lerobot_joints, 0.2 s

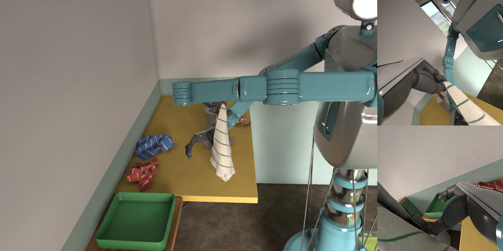R joints 61 11 -88 56 30 10 114, 579 100 195, -5 96 -28, 100 5 0, 84, tips 15 -3 125, 21 96 126, 4 96 125. L joints 103 18 -119 44 3 92 77, 502 76 392, -25 -47 -85, 39 75 -53, 0, tips 13 -40 125, 24 -47 125, 4 -48 126. Torso joints 391. Base. Camera 447 1077 865, 15 -86 -48, -99 -13 -8
{"right_j1.pos": 61.0, "right_j2.pos": 11.4, "right_j3.pos": -88.3, "right_j4.pos": 56.0, "right_j5.pos": 29.8, "right_j6.pos": 10.4, "right_j7.pos": 113.5, "right_grip.pos": 88, "right_thumb_x.pos": 14.8, "right_thumb_y.pos": -3.0, "right_thumb_z.pos": 124.6, "right_index_x.pos": 21.3, "right_index_y.pos": 96.2, "right_index_z.pos": 125.6, "right_middle_x.pos": 3.8, "right_middle_y.pos": 96.2, "right_middle_z.pos": 125.4, "left_j1.pos": 103.3, "left_j2.pos": 18.5, "left_j3.pos": -119.4, "left_j4.pos": 44.1, "left_j5.pos": 3.5, "left_j6.pos": 92.2, "left_j7.pos": 77.2, "left_grip.pos": 0, "left_thumb_x.pos": 13.3, "left_thumb_y.pos": -39.7, "left_thumb_z.pos": 125.1, "left_index_x.pos": 24.0, "left_index_y.pos": -46.9, "left_index_z.pos": 124.6, "left_middle_x.pos": 3.8, "left_middle_y.pos": -47.8, "left_middle_z.pos": 126.0, "t1.pos": 391.2, "forward.pos": 0.0, "left.pos": 0.0, "turn_left.pos": 0.0}

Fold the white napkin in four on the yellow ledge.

{"right_j1.pos": 60.3, "right_j2.pos": 10.5, "right_j3.pos": -87.5, "right_j4.pos": 55.7, "right_j5.pos": 29.6, "right_j6.pos": 9.8, "right_j7.pos": 112.6, "right_grip.pos": 85, "right_thumb_x.pos": 14.8, "right_thumb_y.pos": -1.0, "right_thumb_z.pos": 124.6, "right_index_x.pos": 21.3, "right_index_y.pos": 94.2, "right_index_z.pos": 125.6, "right_middle_x.pos": 3.8, "right_middle_y.pos": 93.2, "right_middle_z.pos": 125.4, "left_j1.pos": 103.3, "left_j2.pos": 18.4, "left_j3.pos": -119.4, "left_j4.pos": 44.2, "left_j5.pos": 3.5, "left_j6.pos": 92.2, "left_j7.pos": 77.2, "left_grip.pos": 0, "left_thumb_x.pos": 16.8, "left_thumb_y.pos": -58.9, "left_thumb_z.pos": 117.9, "left_index_x.pos": 19.9, "left_index_y.pos": -36.7, "left_index_z.pos": 120.1, "left_middle_x.pos": 4.6, "left_middle_y.pos": -41.1, "left_middle_z.pos": 122.4, "t1.pos": 391.2, "forward.pos": 0.0, "left.pos": -0.1, "turn_left.pos": 0.0}
